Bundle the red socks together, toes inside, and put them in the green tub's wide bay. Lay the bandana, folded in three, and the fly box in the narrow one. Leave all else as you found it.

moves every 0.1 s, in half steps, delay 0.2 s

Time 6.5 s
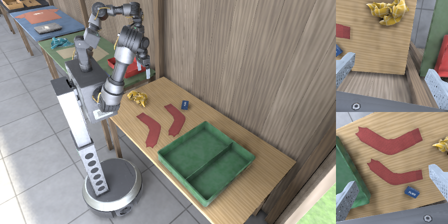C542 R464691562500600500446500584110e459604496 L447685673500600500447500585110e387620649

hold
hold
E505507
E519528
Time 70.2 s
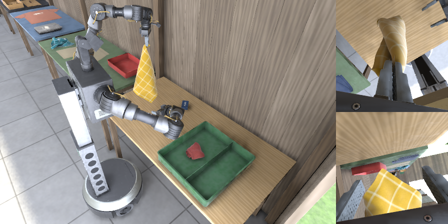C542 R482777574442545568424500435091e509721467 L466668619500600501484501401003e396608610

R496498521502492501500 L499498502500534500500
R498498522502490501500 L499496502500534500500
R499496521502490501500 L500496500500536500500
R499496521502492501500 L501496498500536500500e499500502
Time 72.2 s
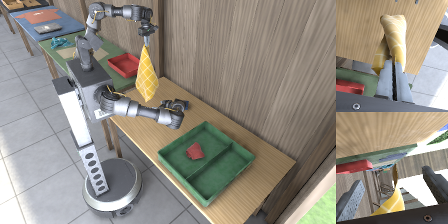C542 R481777586430541559436500423091e511721487 L466668619500600500426500433003e394607610

hold
hold
hold
hold
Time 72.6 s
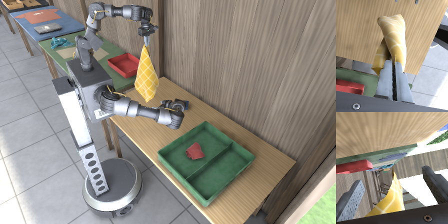C542 R481777586430541559436500423091e511721487 L466668619500600500426500433003e394607610

hold
hold
hold
hold
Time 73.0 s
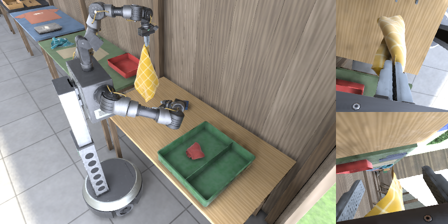C542 R481777586430541559436500423091e511721487 L466668619500600500426500433003e394607610

hold
hold
hold
hold
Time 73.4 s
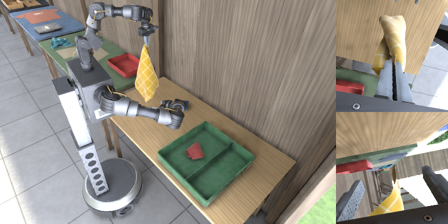C542 R481777586430541559436500423091e511721487 L466668619500600500426500433003e394607610

hold
R481500511508500510500
R460504525518500521500
R449506531522500528500
R451504533522500528500
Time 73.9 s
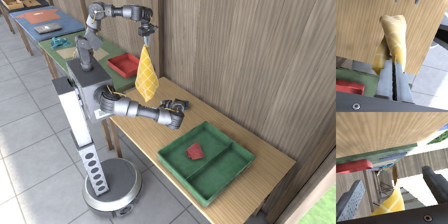C542 R478777588428536560436500423091e509726488 L466668619500600500426500433003e394607610

R451502533522500526500
R451502532518500521500
R453502532514500516500
R454500535510500511500
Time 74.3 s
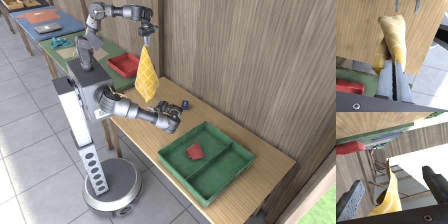C542 R470778593424515563436500423091e505735491 L466668619500600500426500433003e394607610

R457498534506502506500
R456498536
R457496534
R461498532
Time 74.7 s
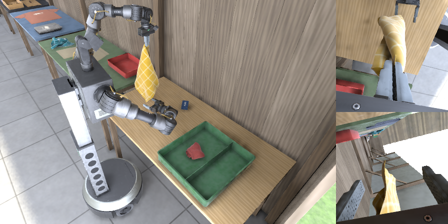C542 R461779600423504564436500423091e500743496 L466668619500600500426500433003e394607610

R474498522
R489498510500500500500
hold
R501498498500500500460
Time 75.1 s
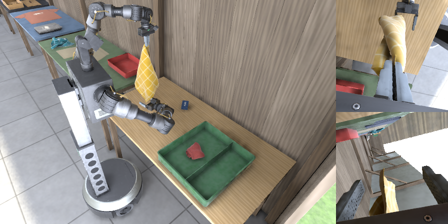C542 R453779606423504564436500423091e497746501 L466668619500600500426500433003e394607610

R501498498500500500460
R500498500500500500460
hold
hold
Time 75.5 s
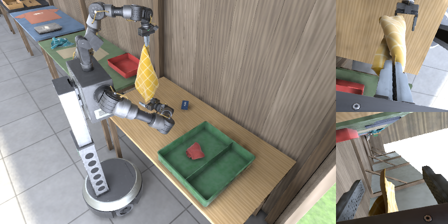C542 R453779606423504564436500423091e497746501 L466668619500600500426500433003e394607610

hold
hold
R500498500500500500460
R500498500500500500460
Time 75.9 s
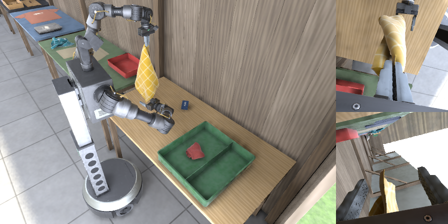C542 R453779606423504564436500423071e497746501 L466668619500600500426500433003e394607610

R498498499500500500460
R498498499500500500462
hold
hold
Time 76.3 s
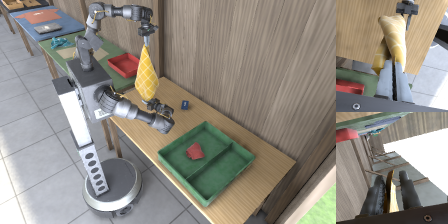C542 R453779606423504564436500423017e497746501 L466668619500600500426500433003e394607610

hold
hold
hold
hold
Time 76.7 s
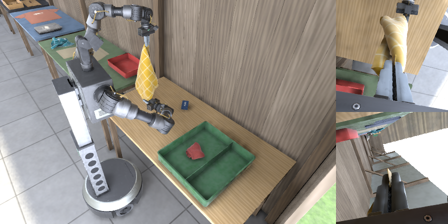C542 R453779606423504564436500423002e497746501 L466668619500600500426500433003e394607610

hold
hold
hold
hold
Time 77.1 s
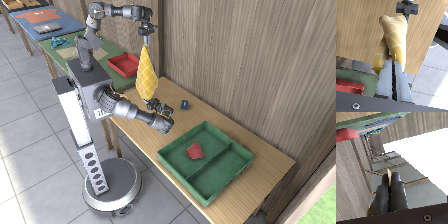C542 R453779606423504564436500423002e497746501 L466668619500600500426500433003e394607610

hold
hold
hold
hold
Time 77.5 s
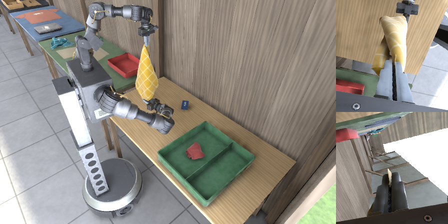C542 R453779606423504564436500423002e497746501 L466668619500600500426500433003e394607610

hold
R506496487495502497500e514486485 L492502509499484502500
R512496474491502492500 L482506517498470503500
R517494466488504490500 L477508521495460504500
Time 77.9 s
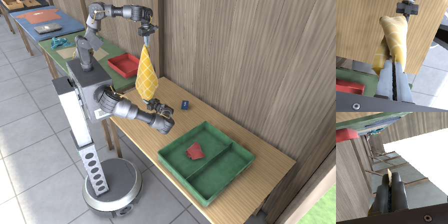C542 R453779606423504564436500423002e497746501 L466668619500600500427500432003e394607610

R514496466488504490500 L477508521496460507500
R514496466488504490500 L477508521496460507500
R515496465489502488500 L477508521496460507500
R515494465489502488500 L477508521496460507500
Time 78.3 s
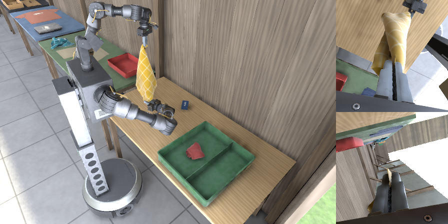C542 R456778600426515565434498425002e501742494 L461670623497600497447496415003e393607614

R514494466488502490500 L477508521496460507500
R516494468488504490500 L476508523496460507500
R517494466488504490500 L474510522496460507500
R517488463488504490500 L474514522496460507500
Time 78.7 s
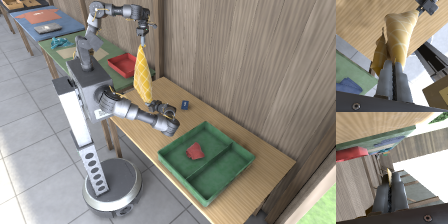C542 R459778593429526565432497427002e504736487 L457672627494600493473491404003e393608620

R518486461488504490500 L472518522497460505500
R518482461488502490500 L470522524497460505500
R518478461488502490500 L468524524497460505500
R518476461486504489500 L468526524494460506500e470516562
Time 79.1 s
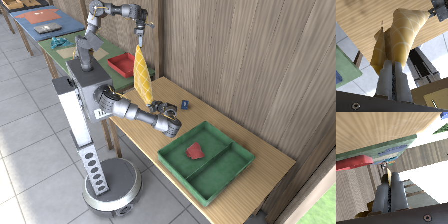C542 R463776586433536565430496429002e507731480 L452675631493599488501488401003e390610629

R519476460488504490500 L468526524494462506500
R519476460489502488500 L469526523496462507500
R519476460488502490500 L469528523496460507500
R519476460488504490500 L469528523496460507500
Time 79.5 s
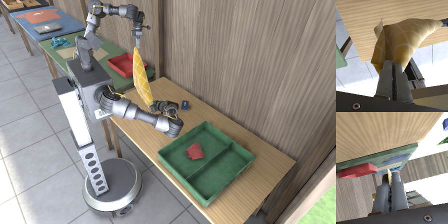C542 R466772578438547563428495431002e509724473 L446681637493598483528485405003e384613642

R519476460488504490500 L469528523497460505500
R517472463488502490500e506456475 L470530521497460505500
R517470466488502490500e507452478 L469532518497460505500
R516468468486504489500 L471536515494460506500
